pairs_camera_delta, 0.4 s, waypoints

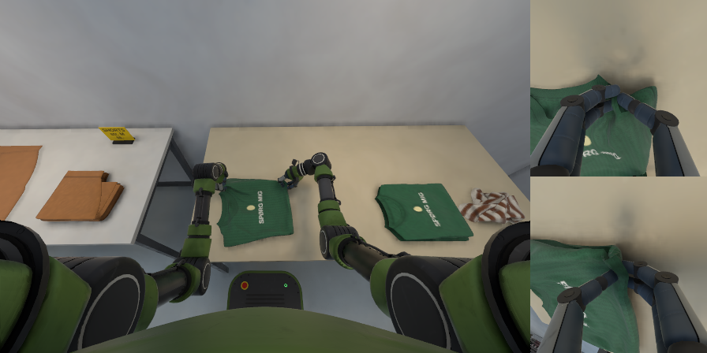R 99 46 953, -34 51 79, 94 16 30, 0, tips 0 -8 142, 12 9 145, -12 9 145. L -208 46 926, 0 54 84, 21 -83 52, 0, tips 0 6 141, 12 -6 144, -12 -8 144. Base. Head 0 57. Camera 1661, 0 -54 -84

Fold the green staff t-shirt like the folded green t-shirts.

R: position x=+0 y=+0 z=+0 thumb thumb_x=+0 thumb_y=+22 thumb_z=-13 index index_x=+0 index_y=-18 index_z=-9 middle middle_x=+0 middle_y=-18 middle_z=-9 | L: position x=+10 y=-13 z=-52 rotation rx=-0.4 ry=+1.3 rz=+2.1 thumb thumb_x=+0 thumb_y=-20 thumb_z=-12 index index_x=+0 index_y=+17 index_z=-9 middle middle_x=+0 middle_y=+17 middle_z=-8 | base forward=+0 left=+0 turn_left=+0.0 | head pan=-0.1 tilt=+0.1
